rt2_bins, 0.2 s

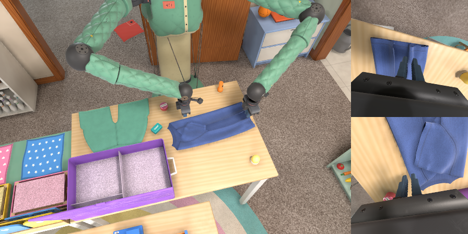R 655 -61 859, 0 0 -100, 100 -2 0, 10. L 730 287 855, 0 0 -100, 100 5 0, 13. Base. Camera 1386 -186 2048, -52 5 -85, 18 98 -5

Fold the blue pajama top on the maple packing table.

0 150 122 128 128 128 106 224 123 112 132 128 128 151 219 128 128 128
